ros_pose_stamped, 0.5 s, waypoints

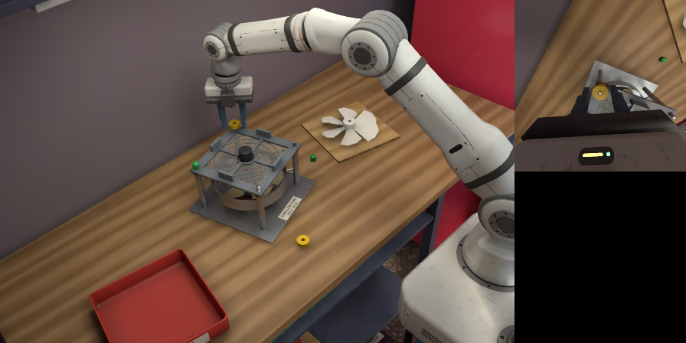R 707 164 151, 0 0 -100, -71 -71 0, 38. Camera -188 773 941, 60 -44 -66, -66 -75 -9
pose: {position: {x: 0.7070, y: 0.1637, z: 0.1505}, orientation: {x: -0.924, y: 0.383, z: 0.001, w: 0.002}}
gripper: {position: 0.0380}

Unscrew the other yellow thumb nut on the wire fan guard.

pose: {position: {x: 0.7070, y: 0.1643, z: 0.1508}, orientation: {x: -0.762, y: 0.648, z: 0.001, w: 0.000}}
